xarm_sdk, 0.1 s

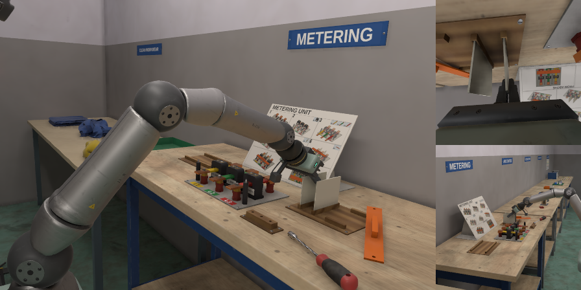R 770 -83 85, 76 1 -65, -1 100 0, 2. Base. Camera -48 -696 385, 58 79 -21, 81 -59 4
arm.set_servo_cartesian([770.4, -82.6, 85.4, 179.8, 49.1, -179.7])
arm.set_gripper_position(17)
base.move(0.0, 0.0, 0.0)

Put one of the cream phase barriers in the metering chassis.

arm.set_servo_cartesian([770.4, -82.6, 90.0, 179.9, 49.1, -179.6])
arm.set_gripper_position(0)
